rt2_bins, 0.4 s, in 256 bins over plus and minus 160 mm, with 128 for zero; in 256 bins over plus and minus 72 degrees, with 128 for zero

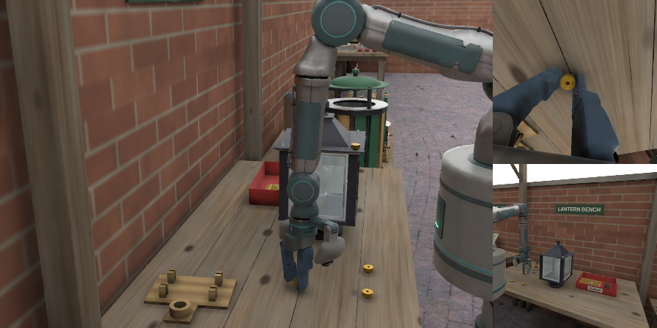R 467 119 24, 1 0 -100, -86 51 0, 24. Base. Camera 169 1271 684, 34 -90 -29, -94 -35 -1

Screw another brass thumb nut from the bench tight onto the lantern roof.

0 136 112 199 127 128 132 204 128 128 128
